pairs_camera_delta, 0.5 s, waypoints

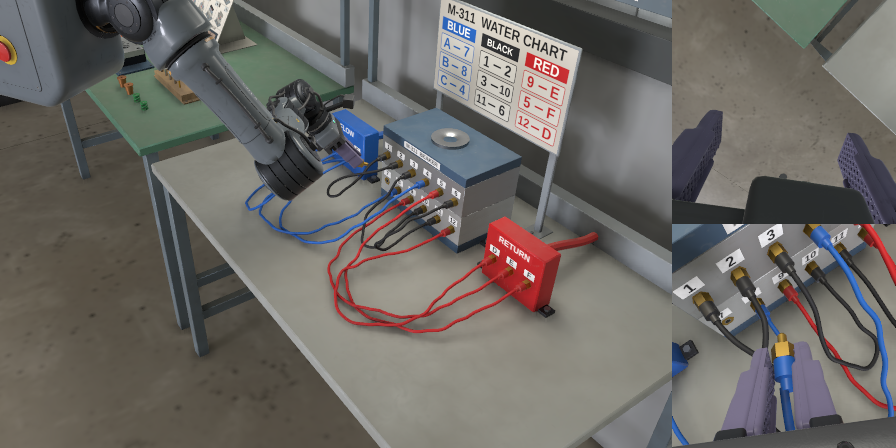R 44 -154 1561, 63 56 53, 14 59 -79, 18. L -651 -782 1625, 1 80 59, 90 26 -36, 94. Base. Camera 1771, -1 -80 -59

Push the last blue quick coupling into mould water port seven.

R: position x=+14 y=-15 z=+92 rotation rx=+5.6 ry=-10.7 rz=-27.1 grip=-18 | L: position x=+0 y=+0 z=+0 | base forward=+0 left=+0 turn_left=+0.0
